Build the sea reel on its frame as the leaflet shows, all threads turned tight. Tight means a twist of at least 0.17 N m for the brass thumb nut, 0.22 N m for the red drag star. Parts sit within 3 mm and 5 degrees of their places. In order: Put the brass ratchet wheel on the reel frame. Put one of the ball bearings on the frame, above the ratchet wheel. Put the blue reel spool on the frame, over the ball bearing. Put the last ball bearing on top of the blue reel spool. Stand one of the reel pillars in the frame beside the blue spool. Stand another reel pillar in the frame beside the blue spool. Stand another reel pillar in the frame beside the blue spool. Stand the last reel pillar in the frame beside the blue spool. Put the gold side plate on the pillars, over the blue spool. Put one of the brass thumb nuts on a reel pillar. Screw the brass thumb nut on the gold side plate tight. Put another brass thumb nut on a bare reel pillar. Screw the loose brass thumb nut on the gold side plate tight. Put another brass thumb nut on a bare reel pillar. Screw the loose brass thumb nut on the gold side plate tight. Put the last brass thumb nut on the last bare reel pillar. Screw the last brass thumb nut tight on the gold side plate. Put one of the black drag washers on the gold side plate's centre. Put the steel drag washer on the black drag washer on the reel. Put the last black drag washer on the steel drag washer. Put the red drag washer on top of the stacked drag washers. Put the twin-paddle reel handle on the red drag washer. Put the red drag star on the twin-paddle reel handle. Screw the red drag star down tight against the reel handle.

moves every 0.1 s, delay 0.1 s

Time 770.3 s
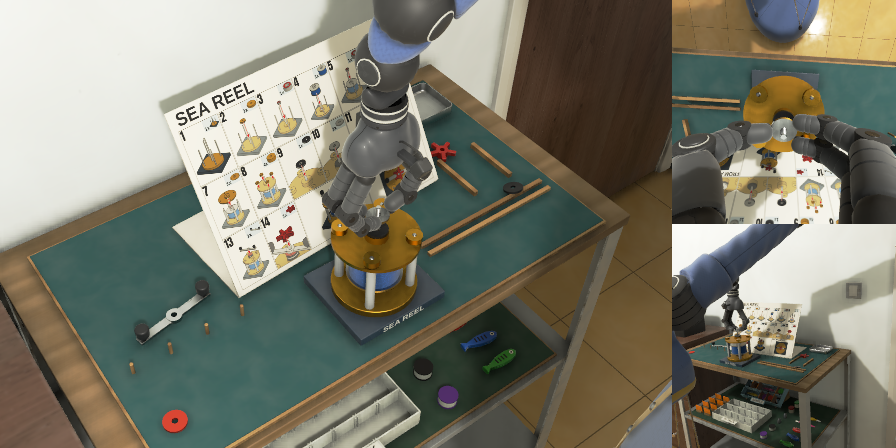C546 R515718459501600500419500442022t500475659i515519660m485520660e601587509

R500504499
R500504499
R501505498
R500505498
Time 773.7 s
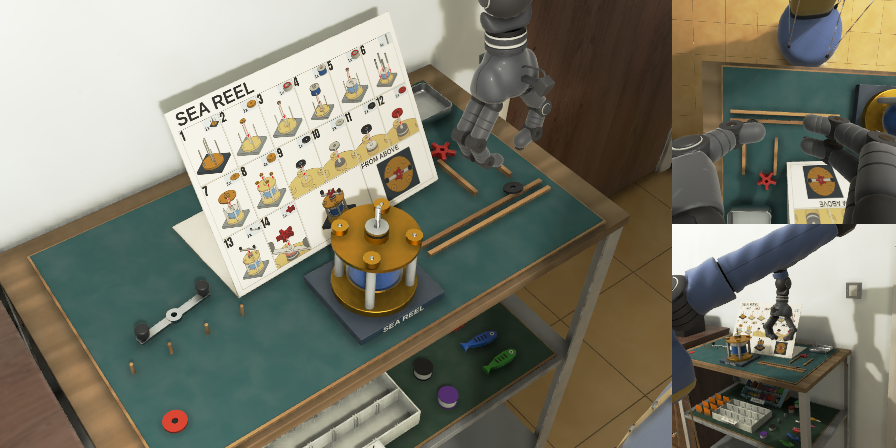C546 R567726502513597480418499442043t500466659i515531660m485532661e658603523

R512537529499500498500
R511535525499500499500e497519507
R510532519499500499500e500524508
R508525509e504530509
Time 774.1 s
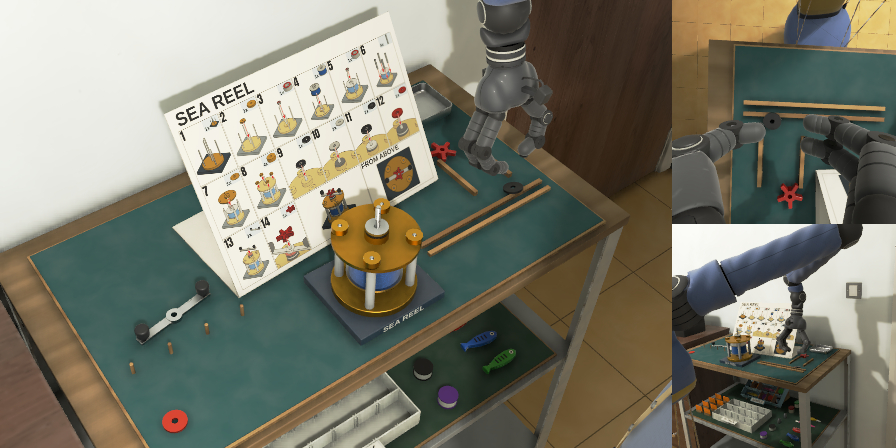C546 R573742515516596477418500442043t500466659i515531660m485532661e657612527

R507520501e505525507
R504513498501500500500e501514504
R502508497
R500505498
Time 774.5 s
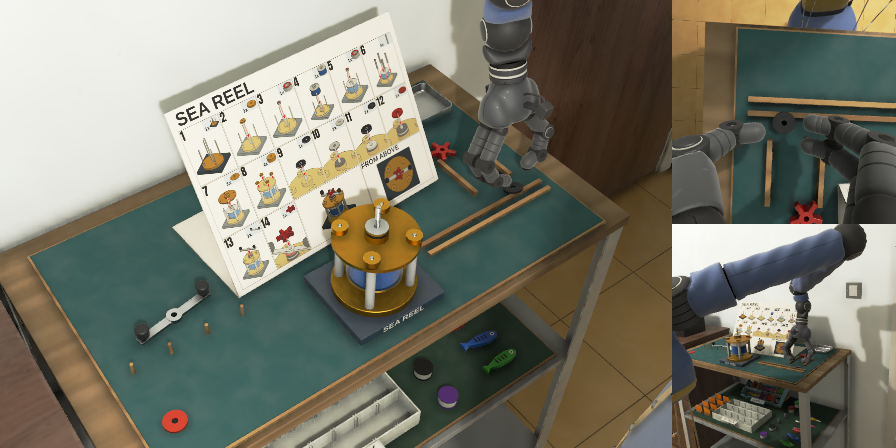C546 R575751516516596477418500442043t500466659i515531660m485532661e659619529

R500503498
hold
R500499499
hold
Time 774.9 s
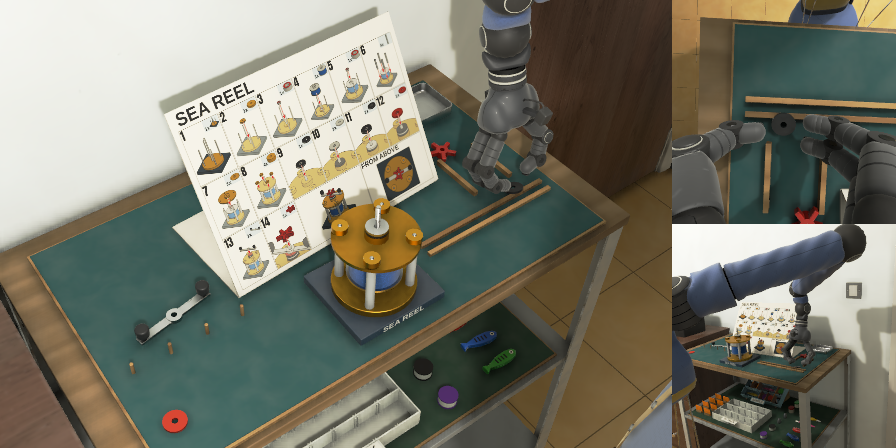C546 R575752516516596477418500442043t500466659i515531660m485532661e658619529

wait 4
R500500498499498500500
R500502497498496500500
R500504497498495500500
R500504498
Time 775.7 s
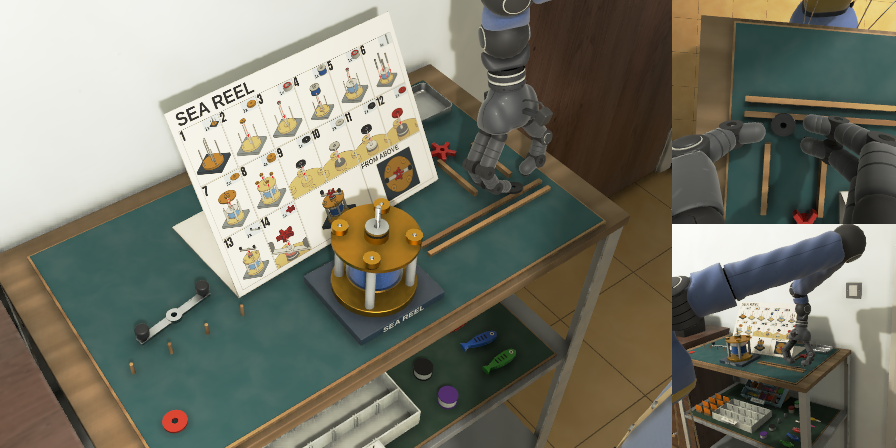C546 R575753516517595476420499440043t500466659i515531660m485532661e657620529

R500504498
R501503497
R501503497
R501502497
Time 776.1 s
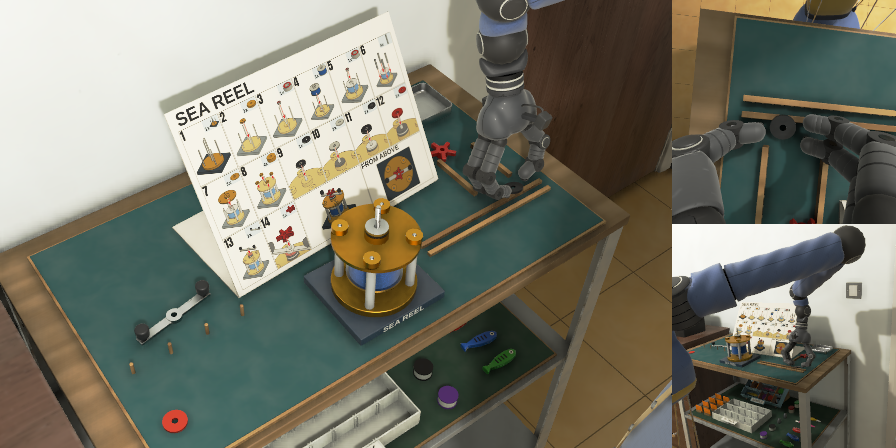C546 R576756515517595475421498438043t500466659i515531660m485532661e657621530

R500500498
Rt500501499
hold
Rt500505500i500496500m500497500
Rt500506500i500495500m500495500
Ri500495500m500495500
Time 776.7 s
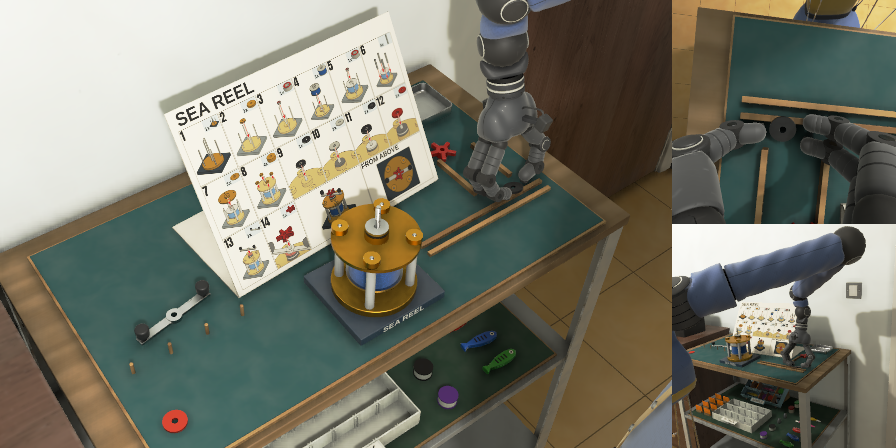C546 R576756515517595475421498438040t500468659i515531660m485531660e657621530

Rt500503500i500495500m500495500
Rt500502500i500495500m500495500
Rt500502500i500495500m500495500
Rt500503500i500495500m500495500
